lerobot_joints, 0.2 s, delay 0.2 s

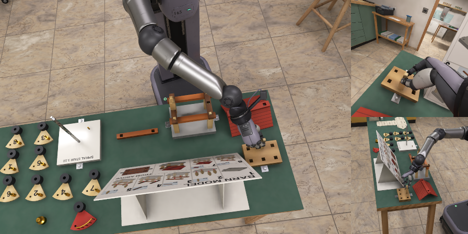R joints 102 5 57 55 88 31 -92, 695 90 78, 13 52 -85, 97 -24 0, 0, tips 13 30 104, 13 47 105, 6 36 57, -8 34 51. Torso joints 679. Base. Camera 946 -204 958, -44 5 -90, 29 95 -9
{"j1.pos": 102.3, "j2.pos": 4.7, "j3.pos": 57.1, "j4.pos": 55.0, "j5.pos": 88.2, "j6.pos": 30.6, "j7.pos": -91.8, "grip.pos": 0, "thumb_x.pos": 12.7, "thumb_y.pos": 29.7, "thumb_z.pos": 104.4, "index_x.pos": 13.4, "index_y.pos": 47.5, "index_z.pos": 105.5, "middle_x.pos": 5.6, "middle_y.pos": 36.5, "middle_z.pos": 57.3, "ring_x.pos": -8.2, "ring_y.pos": 33.8, "ring_z.pos": 51.2, "t1.pos": 678.6, "forward.pos": 0.0, "left.pos": 0.0, "turn_left.pos": 0.0}

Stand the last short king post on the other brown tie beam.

{"j1.pos": 102.9, "j2.pos": 5.0, "j3.pos": 57.6, "j4.pos": 55.2, "j5.pos": 88.8, "j6.pos": 31.2, "j7.pos": -92.4, "grip.pos": 0, "thumb_x.pos": 13.7, "thumb_y.pos": 38.9, "thumb_z.pos": 101.4, "index_x.pos": 15.4, "index_y.pos": 38.5, "index_z.pos": 102.3, "middle_x.pos": 5.5, "middle_y.pos": 36.5, "middle_z.pos": 54.5, "ring_x.pos": -8.2, "ring_y.pos": 33.8, "ring_z.pos": 49.5, "t1.pos": 678.6, "forward.pos": 0.0, "left.pos": 0.0, "turn_left.pos": 0.0}
